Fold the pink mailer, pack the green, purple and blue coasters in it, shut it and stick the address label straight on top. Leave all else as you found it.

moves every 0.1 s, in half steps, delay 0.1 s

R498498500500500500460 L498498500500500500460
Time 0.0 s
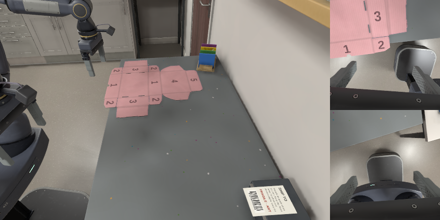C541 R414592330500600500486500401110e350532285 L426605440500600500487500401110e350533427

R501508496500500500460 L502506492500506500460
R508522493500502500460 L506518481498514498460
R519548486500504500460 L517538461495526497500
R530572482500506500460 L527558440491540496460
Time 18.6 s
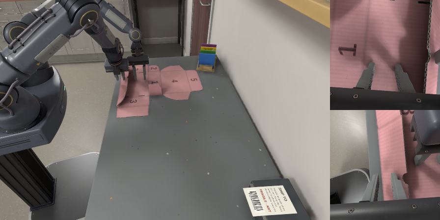C541 R435646483497595532600501508023e437537407 L459654492503594466400501491039e398549521

R461444453492500490540
R456466429488502487540
R454486408486502487540
R454498398485502484532
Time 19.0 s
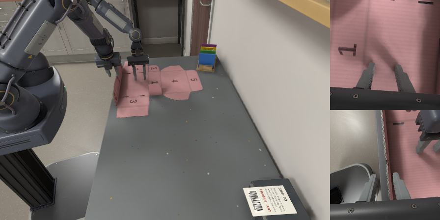C541 R428636474502596528600496507038e427523403 L459654492503594466400500491039e398549521

R454502392483502484500e424444500
R457504397483502484500e425454504
R461516406485502486500
R466532421486500489500 L492524498
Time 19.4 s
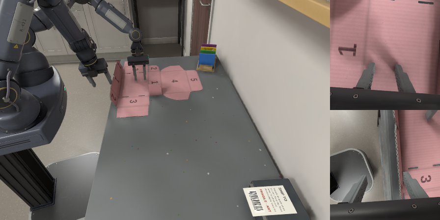C541 R419636452514598517599485507070e412511402 L459654492503594466400500491039e398549521

R478556450491500492500
R487572473495500495500
R492566488
R499544496
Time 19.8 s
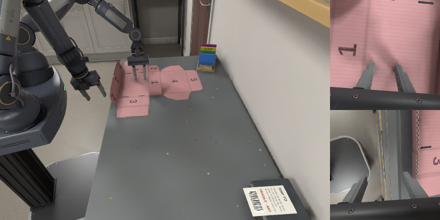C541 R414646440520597511598480508070e393513419 L459654492503594466400500491039e398549521

R500522498
hold
R500500498
hold
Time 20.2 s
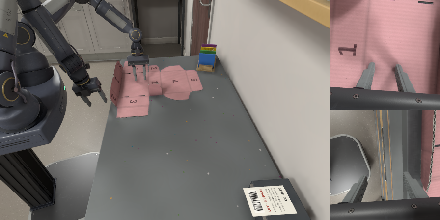C541 R414652440520597511598479507070e381520430 L459654492503594466400500491039e398549521

R504500499
R528500502
R553500503
R563500503
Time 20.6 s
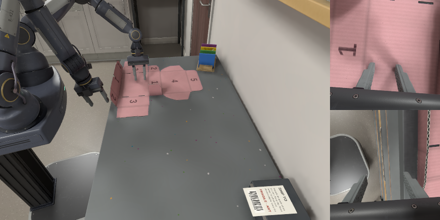C541 R418652440520597510598479508070e385520430 L459654492503594466400501491039e398549521

R563500503
R559498513
R556498524
R545500536499500504500
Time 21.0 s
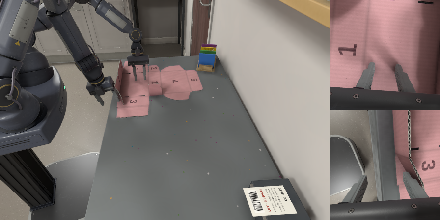C541 R429652442520597511598479508070e409519418 L459654492503594466400500491039e398549521

R535502544498500508492
R524504548500500510500
R514506550499500512478
R507506551501500516500
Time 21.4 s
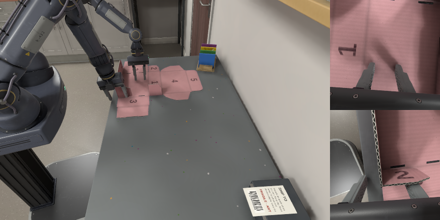C541 R437653452514599509599485508070e426526408 L459654492503594466400500491039e398549521

R502504546500500518466
R498500538500500518500
R492498535501500515485
R490498527500500508500
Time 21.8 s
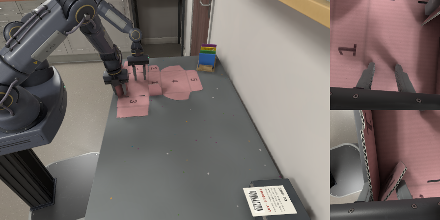C541 R438654461501600509600498507028e436535405 L459654492503594466400500491039e398549521

R491498523500500502490
R488498520500500500490
R489496520502500498494
R489496512
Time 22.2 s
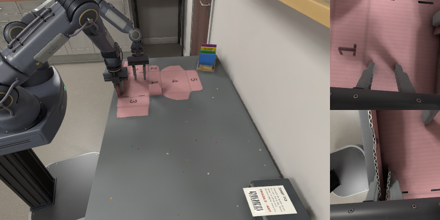C541 R435653465499600508600500508011e437537407 L459654492503594466400500491039e398549521

hold
hold
R496496507502500500526
hold
L493524496500500500500
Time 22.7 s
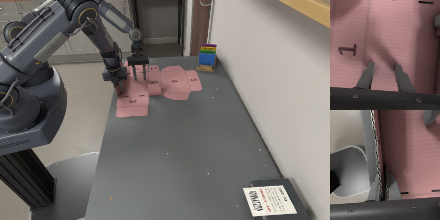C541 R435653465500600508600500507010e436537408 L459654492503594466400500492040e398549521

hold
R497498503
hold
R499500496500500500497
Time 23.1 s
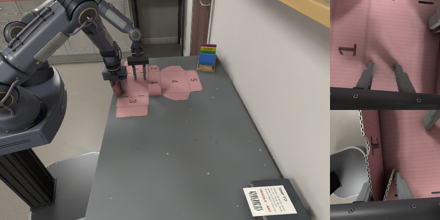C541 R434653467499600509600500508037e436537408 L459654492503594466400500492040e398549521

R500492498
R500480498
R500458500
R498438500
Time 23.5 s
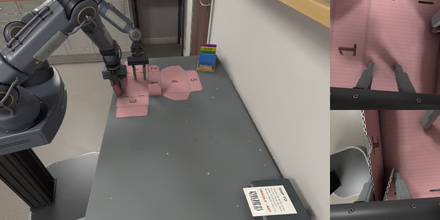C541 R434650466499600509600500507034e435536407 L459654492503594466400500492040e398549521

R500424500
R502426500500500500536
R513454505502500500500
R528484514506500501500
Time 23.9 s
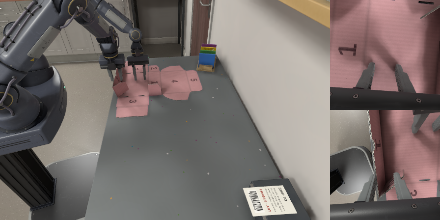C541 R435635467500600509600500507034e433528401 L459654492503594466400500492040e398549521

R551500529512500503500
R567506539516500501500
R571520540518500500500
R560538533516500499500
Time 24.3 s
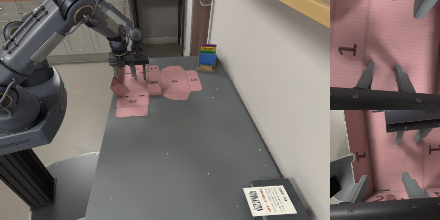C541 R446636473498598518600500507070e437532399 L459654492503594466400500492040e398549521

R539560521510500500500e533560507
R518574510
R503566503
R500544500
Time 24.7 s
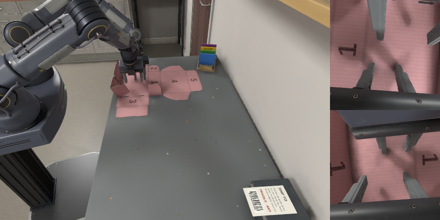C541 R453649477498597524600500508070e443544401 L459654492503594466400500492040e398549521

R500524498
R498518498
R498512500
R498510500
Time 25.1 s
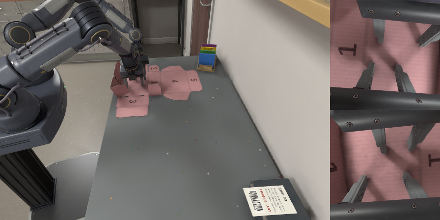C541 R453654477498597524600500507070e444548403 L459654492503594466400500492040e398549521

R500510500
R500514500
R500520500
R500524500
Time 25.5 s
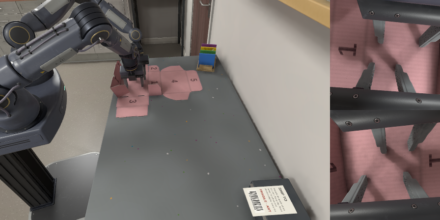C541 R453654477498597524600500507070e444548403 L459654492503594466400501492040e398549521

hold
hold
R497526495 L491510496
R495526493 L486492497
L478460495
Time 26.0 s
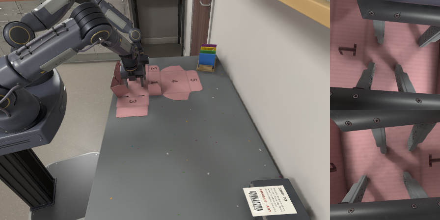C541 R453655477498597524600500507070e444549403 L459654492503594466400500492040e398549521

L476424499500500498530
L469414503
L459422512502500498500
L443448529507498495500
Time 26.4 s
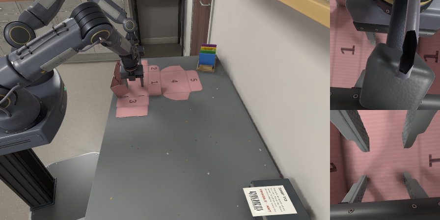C541 R453655477498597525600500507070e444548403 L453640492504594466400501492050e391539521

L428472542512498492500
L417490552514500491500
L414498555514500491500
L411502561517498489500
